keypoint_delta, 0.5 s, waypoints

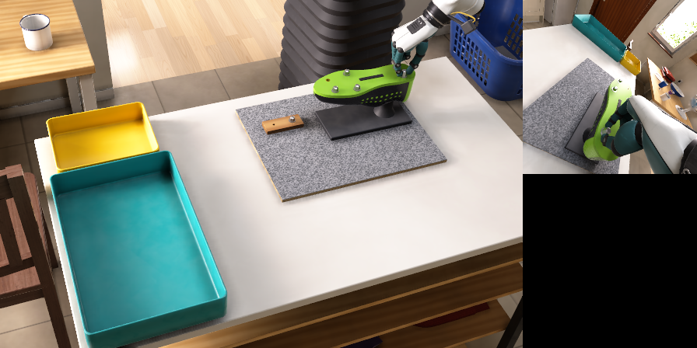R 396 1083 1445, 0 100 0, -95 0 -30, 4, tips 15 33 124, 16 59 126, 6 45 63, -10 42 56, -22 41 51. Base. Camera 2097, 3 71 70, 100 -4 0

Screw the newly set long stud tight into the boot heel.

R500500500488500524510500479t501495500i499506500m500499509r500499506l500498505
